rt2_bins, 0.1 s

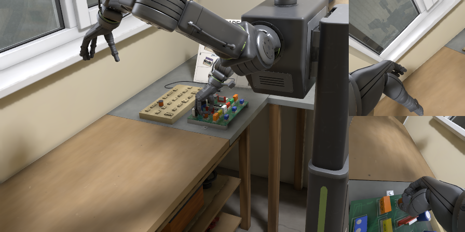R 410 -165 48, 0 0 -100, 71 70 0, 11, tips 13 27 104, 19 51 105, 5 51 105, -8 36 47, -18 35 43. L 503 266 416, 0 0 -100, -100 0 0, 81, tips 13 10 103, 18 -89 104, 3 -90 105, -11 -90 102, -24 -88 86. Base. Camera -308 1170 796, 49 -75 -44, -86 -51 -9

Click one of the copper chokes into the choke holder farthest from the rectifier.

0 128 128 128 128 128 128 231 126 105 138 130 139 132 128 139 133 128 128 128 128 128 128 128 128 128 128 128 128 0 128 128 128 128 128 128 128 128 128 128 128 128 128 128 128 128 128 128
